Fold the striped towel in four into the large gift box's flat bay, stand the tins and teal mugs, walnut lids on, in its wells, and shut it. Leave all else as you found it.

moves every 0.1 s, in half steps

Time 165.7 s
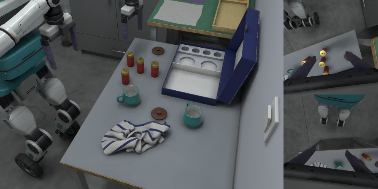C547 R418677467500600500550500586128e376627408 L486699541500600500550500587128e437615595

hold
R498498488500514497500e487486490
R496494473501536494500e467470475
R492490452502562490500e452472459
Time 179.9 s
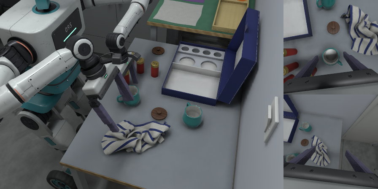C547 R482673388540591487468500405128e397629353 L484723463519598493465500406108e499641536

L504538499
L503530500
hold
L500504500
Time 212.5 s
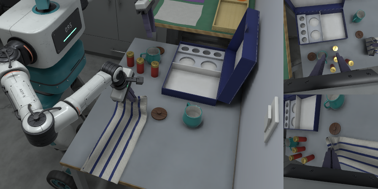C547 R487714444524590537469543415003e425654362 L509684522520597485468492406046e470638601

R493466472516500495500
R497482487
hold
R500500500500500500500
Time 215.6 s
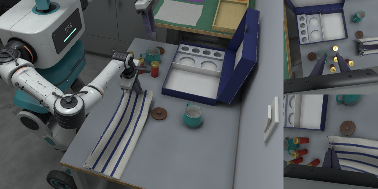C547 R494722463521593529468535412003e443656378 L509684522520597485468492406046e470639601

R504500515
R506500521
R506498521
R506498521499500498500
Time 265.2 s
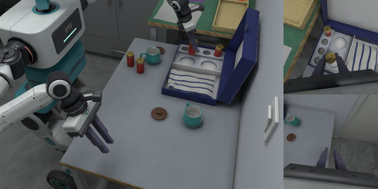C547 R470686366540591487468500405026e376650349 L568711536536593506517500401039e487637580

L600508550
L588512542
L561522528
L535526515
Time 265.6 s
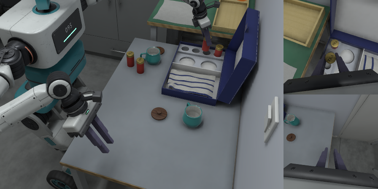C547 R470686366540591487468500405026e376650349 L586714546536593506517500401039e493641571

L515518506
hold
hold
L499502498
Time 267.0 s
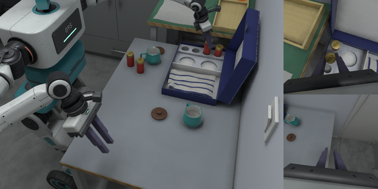C547 R470686366540591487468500405026e376650349 L588719546537593506517500401039e494644569

L500506500
L500506500
L500508500
L500510500
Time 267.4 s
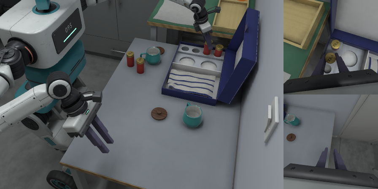C547 R470686366540591487468500405026e376650349 L588721546537593506517500401039e494645569

L500510500
L500510500
L500508500
L500508500
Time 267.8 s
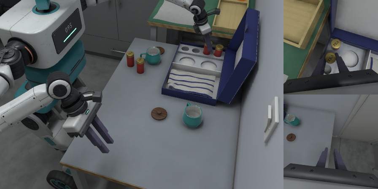C547 R470686366540591487468500405026e376650349 L588723546537593506517500401039e494646568

L500510500
L500510500
L500510500
L500510500
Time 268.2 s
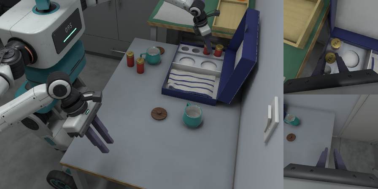C547 R470686366540591487468500405026e376650349 L588725546537593506517500401039e495647568

L500506500
L500502500
hold
L500502500500498500500
hold
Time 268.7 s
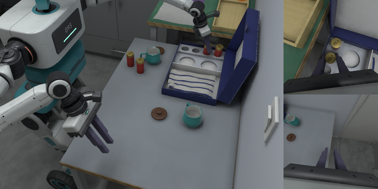C547 R470686366540591487468500405026e376650349 L588726546537593506518500402039e495647568

L500502500500500500510
hold
hold
hold
hold
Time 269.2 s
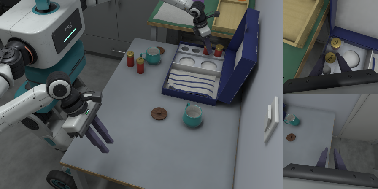C547 R470686366540591487468500405026e376650349 L588726546537593506517500402049e495647568

hold
hold
L500486500
L497464500500500500516
L481448495498502501500e489462522
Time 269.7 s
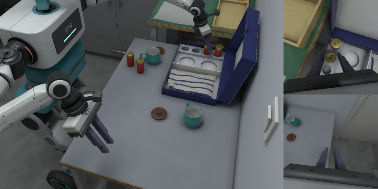C547 R470686366540591487468500405026e376650349 L588723546537593506518500402065e494646569

L455442485500504503500e482456538
L423456475501508507500e472462551
L394482465500512513500
L376500462500514516500
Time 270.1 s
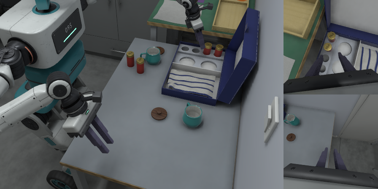C547 R470686366540591487468500405026e376650349 L572714541533594504512501401065e488638579

L372502460500514516500
L372502460499514514500
L371502458500514516500
L371504458500514516500
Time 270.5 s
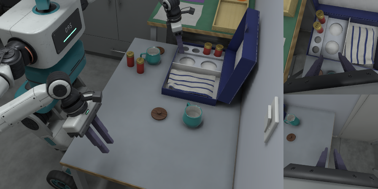C547 R470686366540591487468500405026e376650349 L544714532524597501501501400065e481637589

L371502458500514516500e484494518
L371502458500514516500e487490513
L371502458500514516500
L376504462500512516500
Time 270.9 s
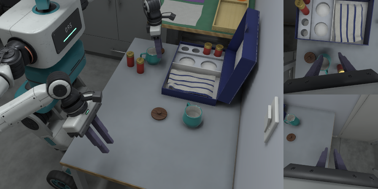C547 R470686366540591487468500405026e376650349 L517714523515599499490501400065e478636592

L386502464500512516500
L406502470500510513500
L433502477500508510500
L461500487
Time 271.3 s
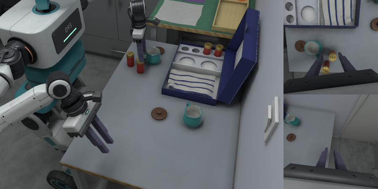C547 R470686366540591487468500405026e376650349 L496714517507600499483500401065e479635591

L483500495
hold
hold
hold
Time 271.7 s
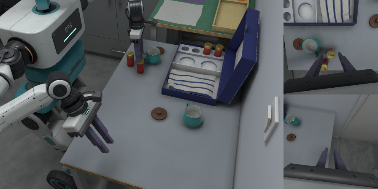C547 R470686366540591487468500405026e376650349 L494714517505600499483500402065e480635591

hold
hold
L502518499
L503536497e508504491
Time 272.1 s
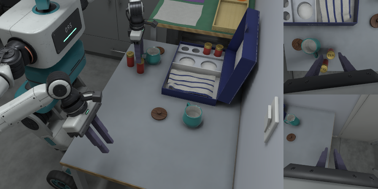C547 R470686366540591487468500405026e376650349 L495717516505600499483500402065e480636591

L503546497
L503544497
L502538499
L500528500
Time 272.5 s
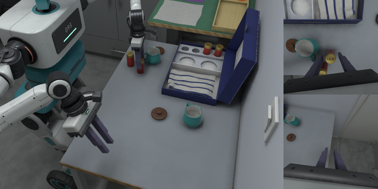C547 R470686366540591487468500405026e376650349 L495726516505600499483500402065e482638589

L500514500
L500504500
hold
L500500500500500500460
L500500500500500500460
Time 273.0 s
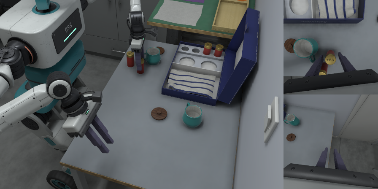C547 R470686366540591487468500405026e376650349 L495727516505600499483500402064e482639588

L500500500500500500460
L500500500500500500460
L500500500500500500461
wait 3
L500478500
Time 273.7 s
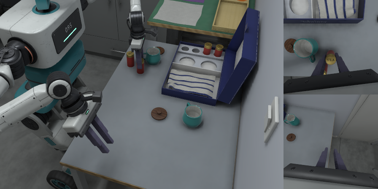C547 R470686366540591487468500405026e376650349 L495727516505600499483500402039e482639588

L500452500
L502430499
L507418502
L524416511e483470511
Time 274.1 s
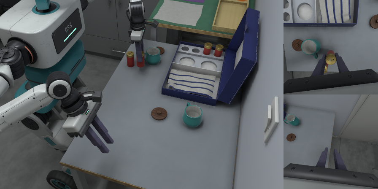C547 R470686366540591487468500405026e376650349 L496713516506600499482500402039e480635590

L549424522501496502500e483474514
L580450535501494502500e489490509
L607478547500492500500e497504505
L621496554502492499500e503506500
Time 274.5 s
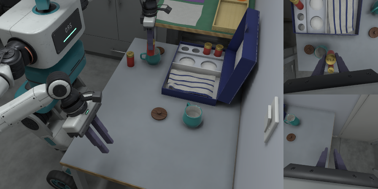C547 R470686366540591487468500405026e376650349 L512702523504600499486499401039e477632592

L622502555502492499500e513504487
L622502555502492499500e518504481
L624502554500492497500e526500469
L625502556502492496500
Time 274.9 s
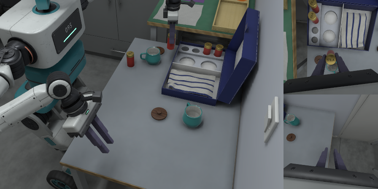C547 R470686366540591487468500405026e376650349 L539702535503600499492499400039e482633588

L622502555502492496500
L613506550502492496500
L602510543503494497500
L583530536503496497500
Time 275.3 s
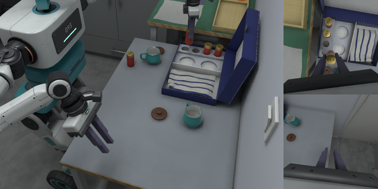C547 R470686366540591487468500405026e376650349 L563703546504600499498499400039e490635574

L561558525
L539568517500498497500
L525560508
L513538503
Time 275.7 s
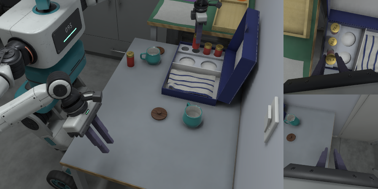C547 R470686366540591487468500405026e376650349 L572715550505600499500499400039e495643565

L504516502
hold
hold
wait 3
L500502500
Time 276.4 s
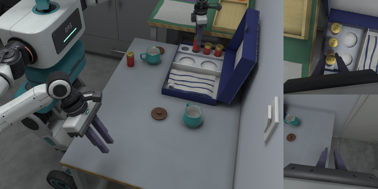C547 R470686366540591487468500405026e376650349 L573717551505600500500500400039e496644564

L500506500
L500510500
L499510498
L499508498
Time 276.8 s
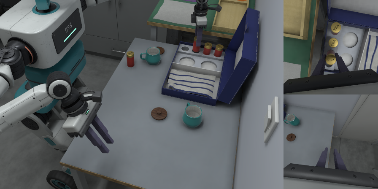C547 R470686366540591487468500405026e376650349 L573719551505600500499500400039e496644564

L498508501
L500506503
L500506500
L502506499
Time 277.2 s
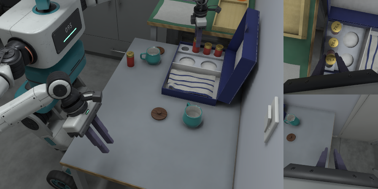C547 R470686366540591487468500405026e376650349 L573720551505600500500500400039e496645565

L502508499
L500508500
L500510500
L500510500
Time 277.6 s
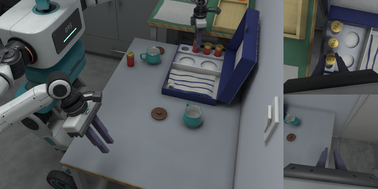C547 R470686366540591487468500405026e376650349 L573722551505600500500500400039e496646564

L500510500
L500508500
L500508500
L500510500
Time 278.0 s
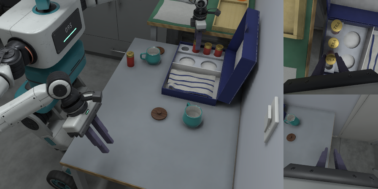C547 R470686366540591487468500405026e376650349 L573724551505600500500500400039e496647564

L500510500
L500510500
hold
L500502500
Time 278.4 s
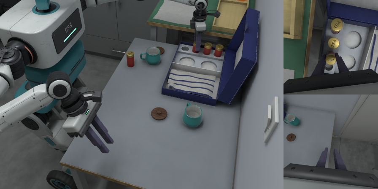C547 R470686366540591487468500405026e376650349 L573726551505600500499500400039e496648564

hold
hold
L500502500500500500510
hold
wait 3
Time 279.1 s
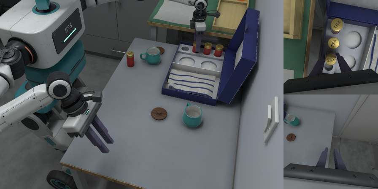C547 R470686366540591487468500405026e376650349 L573726551505600500500500400049e496648564

L500500500
L500496500
L500478500e497478500
L494458499500500500516e496468511
L474442493501502502500
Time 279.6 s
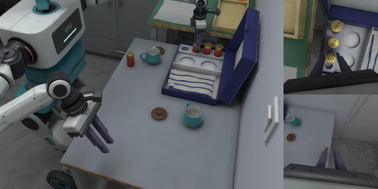C547 R470686366540591487468500405026e376650349 L572722551505600500499500400049e496645565

L446446487
L416468483501504504500
L398490480499506506500
L385500475501506507500
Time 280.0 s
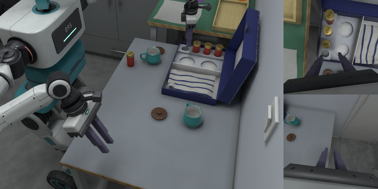C547 R470686366540591487468501405026e376649349 L556714547503600501496501400065e487637581

L376502472499506508500
L374500471499506508500
L374500471500506510500
L374500471500508510500e465498536
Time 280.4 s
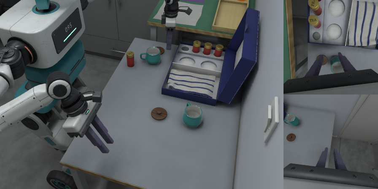C547 R470686366540591487468500405026e376649349 L529714541499600501492501400065e478637593

L372502473499508508500
L374500471499506508500
L374500471500506510500
L380500473502506509500
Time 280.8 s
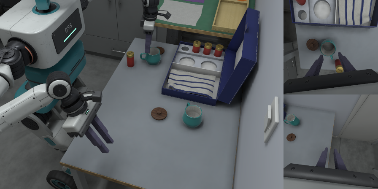C547 R470686366540591487468500405026e376650349 L502714535494600501486501401065e471638600

L390502476501506507500
L415502481501504507500
L442500488499504506500
L468500492
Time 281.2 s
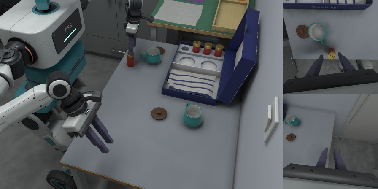C547 R470686366540591487468500405026e376650349 L483714531491600502482501402065e470639601

L489500496500500503500
hold
hold
hold
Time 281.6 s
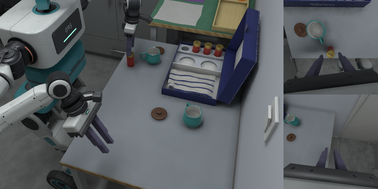C547 R470686366540591487468500405026e376650349 L481714530490599502483501402065e470639601

hold
hold
L500518500e502496499
L499538498498500501500
L499546498
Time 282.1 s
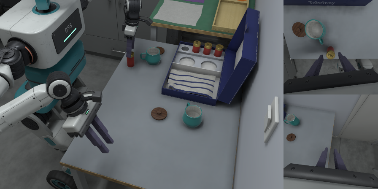C547 R470686366540591487468500405026e376650349 L481718530490599502482500402065e470639601

L497544500
L498536501
L498528501
L500516500
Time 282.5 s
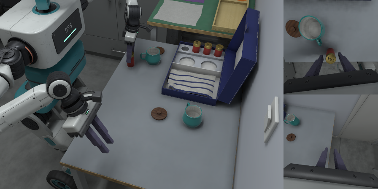C547 R470686366540591487468500405026e376650349 L481726530489599502482500402065e471642600

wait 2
L500500500500500500460
L500500500500500500460
L500500500500500500460
hold
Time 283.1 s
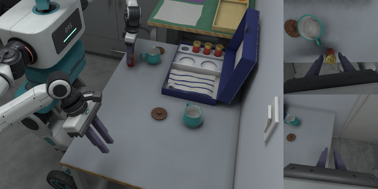C547 R470686366540591487468500405026e376650349 L481727530489599502482500402062e472642600

hold
L500500500500500500460
L502500499500500500490
L500500500500500500490
L500500500500500500490
hold
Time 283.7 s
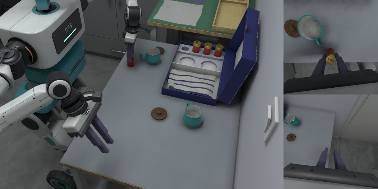C547 R470686366540591487468500405026e376650349 L481727530489599502482500402039e472642600

hold
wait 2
L500478500
L500454500
L500434500
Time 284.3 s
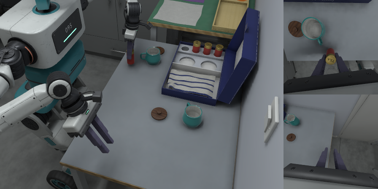C547 R470686366540591487468500405026e376650349 L481721530489599502483500402039e471641601

L504422502
L522416508500496500500
L545422515500490500500e491476502
L577448525501484502500
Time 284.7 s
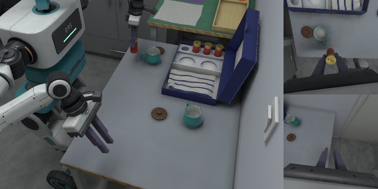C547 R470686366540591487468500405026e376650349 L488703532490599501487499401039e468637602

L605476534501478502500
L618494541500476500500
L624500541500476497500
L624502541502474496500
